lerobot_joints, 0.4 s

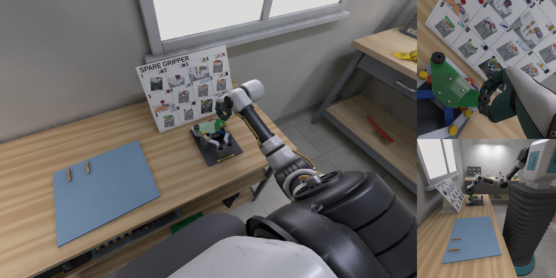R joints 14 32 94 35 -70 -3, 513 -401 891, 0 1 -100, 100 9 0, 17, tips 16 32 124, 25 62 125, 6 65 125, -10 43 56, -22 42 51. Torso joints 400. Base. Head -31 53. Camera 61 -43 1493, 51 -31 -80, -52 -85 0
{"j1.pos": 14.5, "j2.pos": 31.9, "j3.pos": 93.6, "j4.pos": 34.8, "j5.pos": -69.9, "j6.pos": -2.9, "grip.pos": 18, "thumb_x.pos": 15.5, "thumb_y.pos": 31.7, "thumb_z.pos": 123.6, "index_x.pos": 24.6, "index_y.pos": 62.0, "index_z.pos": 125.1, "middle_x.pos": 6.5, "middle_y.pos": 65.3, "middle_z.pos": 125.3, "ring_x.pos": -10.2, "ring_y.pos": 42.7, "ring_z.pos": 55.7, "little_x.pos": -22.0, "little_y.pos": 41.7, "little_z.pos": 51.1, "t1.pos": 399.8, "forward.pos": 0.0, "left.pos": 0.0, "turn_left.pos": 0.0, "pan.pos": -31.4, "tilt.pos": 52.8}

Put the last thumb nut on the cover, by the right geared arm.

{"j1.pos": 18.4, "j2.pos": 15.9, "j3.pos": 89.6, "j4.pos": -10.1, "j5.pos": -80.8, "j6.pos": 44.1, "grip.pos": 2, "thumb_x.pos": 17.5, "thumb_y.pos": 48.2, "thumb_z.pos": 118.1, "index_x.pos": 22.8, "index_y.pos": 53.4, "index_z.pos": 122.4, "middle_x.pos": 5.7, "middle_y.pos": 52.8, "middle_z.pos": 120.4, "ring_x.pos": -10.3, "ring_y.pos": 42.9, "ring_z.pos": 55.2, "little_x.pos": -21.4, "little_y.pos": 41.3, "little_z.pos": 51.1, "t1.pos": 399.8, "forward.pos": 0.0, "left.pos": 0.0, "turn_left.pos": 0.0, "pan.pos": -31.3, "tilt.pos": 52.8}
